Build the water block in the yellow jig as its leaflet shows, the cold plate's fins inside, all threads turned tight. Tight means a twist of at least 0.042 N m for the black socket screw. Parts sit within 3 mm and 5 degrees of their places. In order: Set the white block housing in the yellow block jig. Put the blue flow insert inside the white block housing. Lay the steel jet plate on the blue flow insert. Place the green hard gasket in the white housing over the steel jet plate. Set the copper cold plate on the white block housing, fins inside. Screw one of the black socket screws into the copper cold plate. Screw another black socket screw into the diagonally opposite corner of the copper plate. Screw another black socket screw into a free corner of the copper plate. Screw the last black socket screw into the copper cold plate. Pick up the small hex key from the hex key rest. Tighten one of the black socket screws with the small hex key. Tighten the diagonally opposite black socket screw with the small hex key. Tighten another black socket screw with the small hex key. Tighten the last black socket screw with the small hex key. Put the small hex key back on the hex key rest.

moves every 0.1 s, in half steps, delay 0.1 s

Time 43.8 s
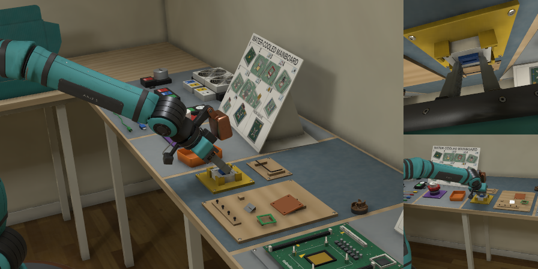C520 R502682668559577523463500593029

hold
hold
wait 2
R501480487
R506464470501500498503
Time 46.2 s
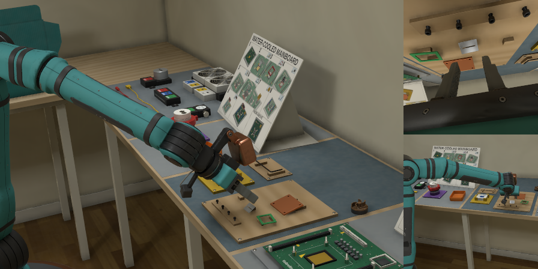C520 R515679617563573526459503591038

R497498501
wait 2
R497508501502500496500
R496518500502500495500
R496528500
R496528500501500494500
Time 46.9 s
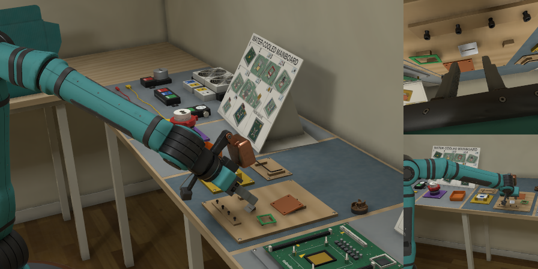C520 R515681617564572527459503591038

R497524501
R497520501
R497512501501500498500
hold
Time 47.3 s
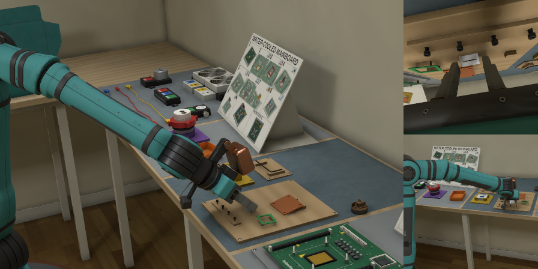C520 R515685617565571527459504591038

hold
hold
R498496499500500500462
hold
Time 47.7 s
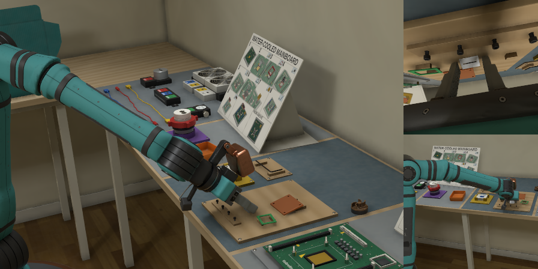C520 R515686618566570527459504591038

hold
hold
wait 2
R499478502
R498460505499500502500
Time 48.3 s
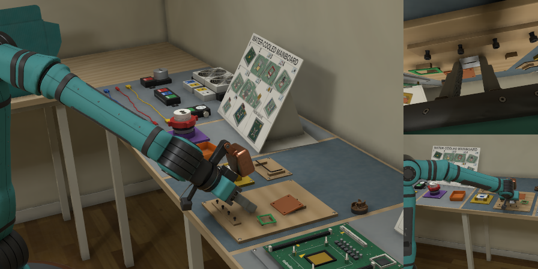C520 R515685617566571527459504591029

R491446529497500507500
R483446558494502517500
R473464593489502528500
R466480619485504537500
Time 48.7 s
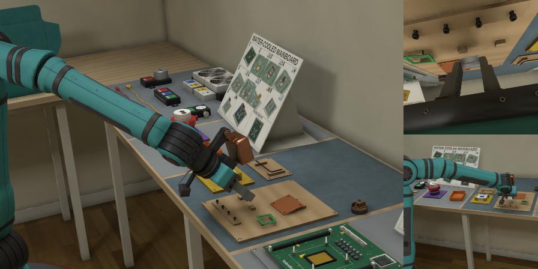C520 R513678624561576525459503591029

R463494632483504543500
R460500638482504545500
R461500638484506546500
R460500637485506544500
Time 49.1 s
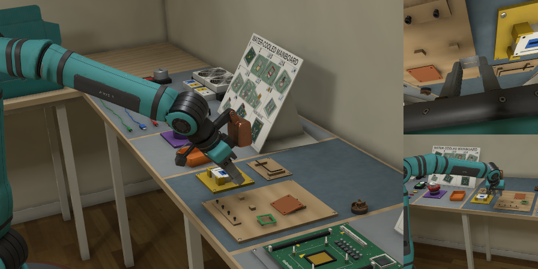C520 R508677642544588517460502592029

R460504633486506542500
R462508621486504540500
R472520590490502529500
R483528553494502519500
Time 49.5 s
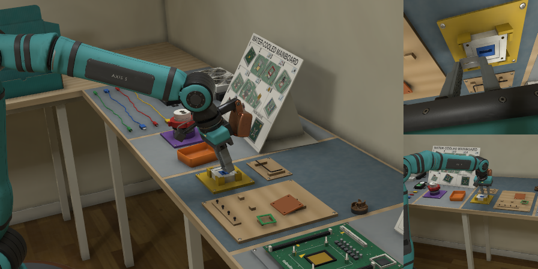C520 R503679663524597508463501593029

R490524524
hold
hold
hold
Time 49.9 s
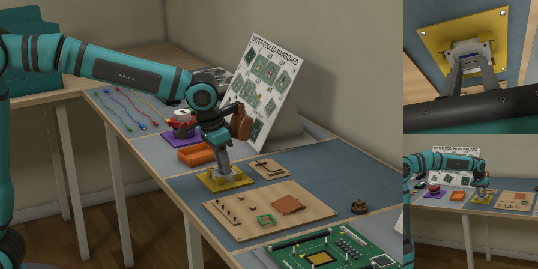C520 R501682668518598507463500593029

hold
R498498499
hold
R499498497
hold
R498498499
hold
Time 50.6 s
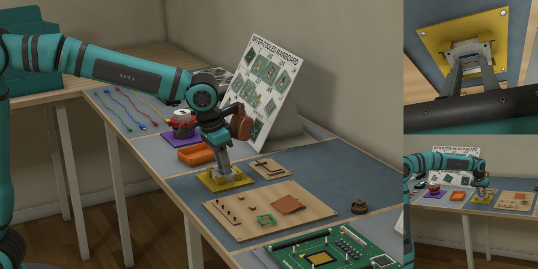C520 R502683668518598507463500593029

hold
R498498499499498497510
R498498499501498498506
hold
R498496499500500500500
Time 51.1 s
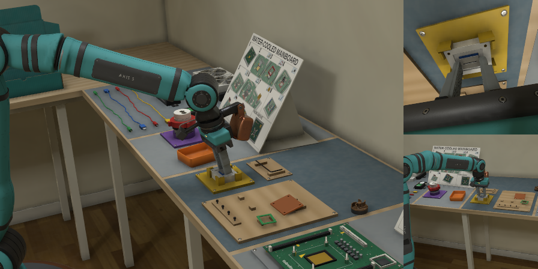C520 R502683668519598507463501593029

hold
hold
hold
hold
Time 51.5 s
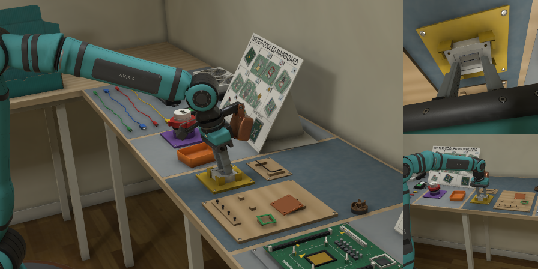C520 R502683668519598507463501593035

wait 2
R500480489501500498516
R507466473502502494500
R518464438503504486500
R531474407506506481500
R537488384508508475500
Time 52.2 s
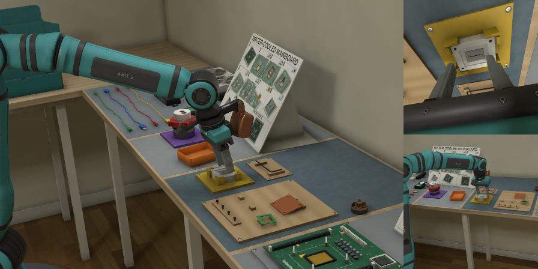C520 R503679663522597508464501593051

R543494371508508473500
R542496369509510471500
R543496367508510471500
R544494367508510471500
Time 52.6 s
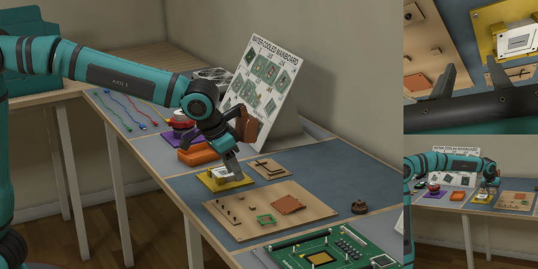C520 R510678643536593511468501595051

R544494367507508471500
R544492367507508471500
R542494367507508471500
R543494367506510473500
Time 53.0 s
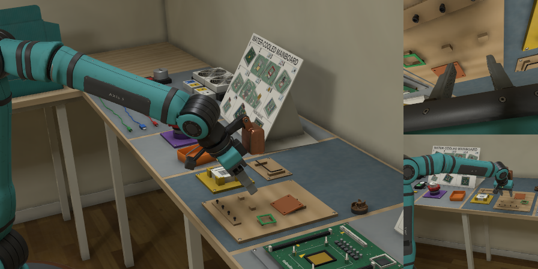C520 R516678625548587513472501596051

R540496372506510473500
R532506397504508478500
R522518427504506484500
R512518460
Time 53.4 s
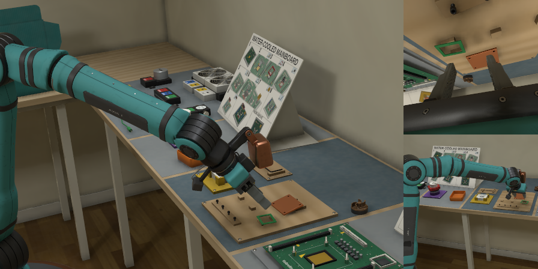C520 R524678604561578514477501597051

hold
hold
hold
hold
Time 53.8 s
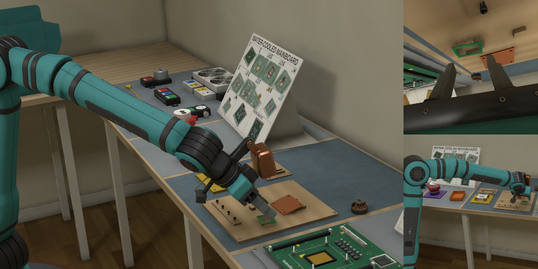C520 R525680600563576514478501598051

R498508502500500498500
R496516501
R496522501
R498520502
R498512500
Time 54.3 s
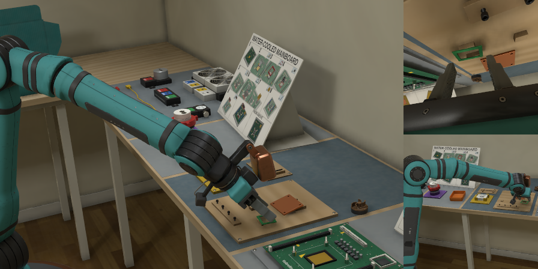C520 R525682600564576514478501598051

hold
R498500500
hold
hold
R498498502502500500460
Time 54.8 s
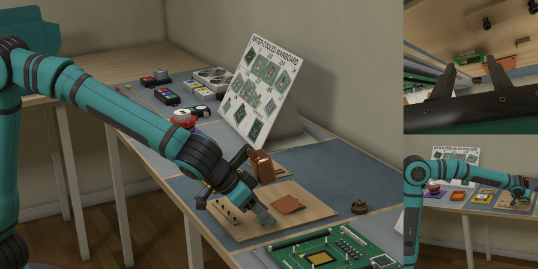C520 R525684600564576514478501598051

R498496502502500500460
R498496500500500500460
R498496500500500500490
R498498500500500500490
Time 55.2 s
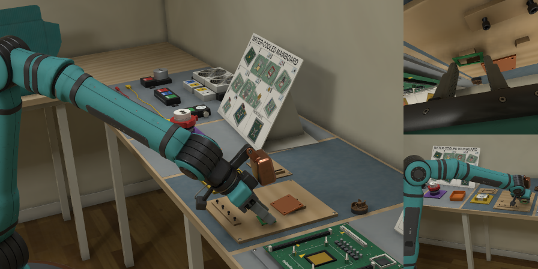C520 R525684600564576514478500598043

R498498500500500500490
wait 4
R498476502
R496458509
R484448544500496500500
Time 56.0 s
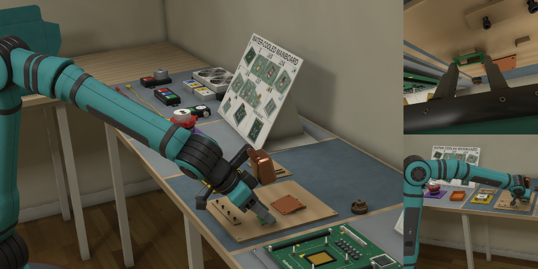C520 R525683600564576514478500598043

R470456581500494500500
R457472617500492500500
R454486635500490500500
R450494642500490500500
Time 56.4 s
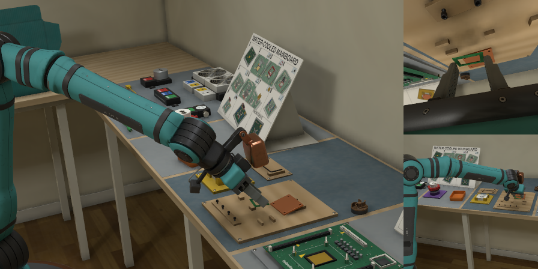C520 R521677612563576515476501597043

R450496644500490500500
R450498646500490500500
R448496645502490501500
R448498645502488501500
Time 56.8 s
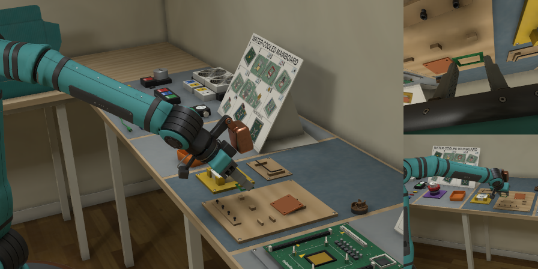C520 R513677635562576518471501596043

R449498643502488501500
R449498641500488500500
R452502632500490500500
R463514601
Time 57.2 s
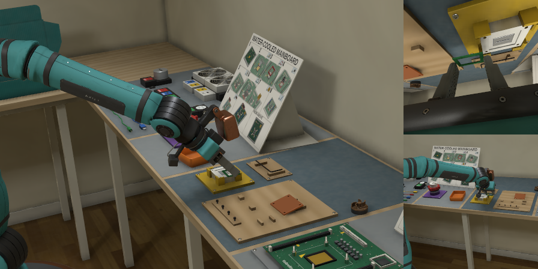C520 R506677657561576522465501594043

R475524565
R488526530
R494516510
hold
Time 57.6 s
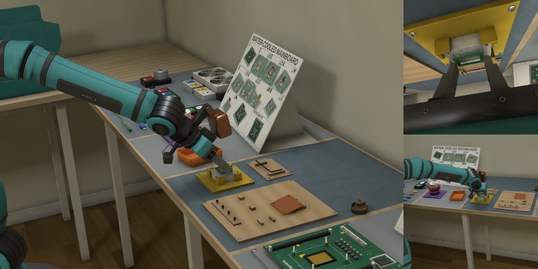C520 R502681668560576523463501593043

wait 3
R498498499
hold
hold
R498498499
hold
hold
R498498499501498498510
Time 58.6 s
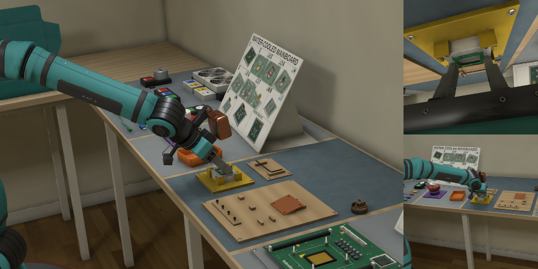C520 R502681668560576524463501593043

R498498499501498498506
hold
R498498499500500500500
hold
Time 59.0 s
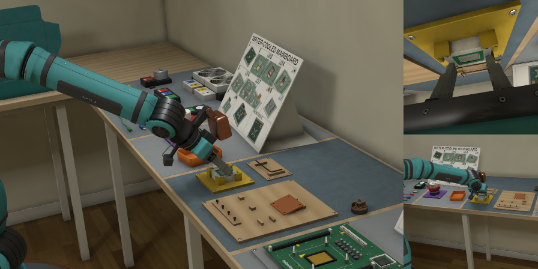C520 R502682668561576524462501593049

hold
hold
R506480490500500500526
R517466474501500498500
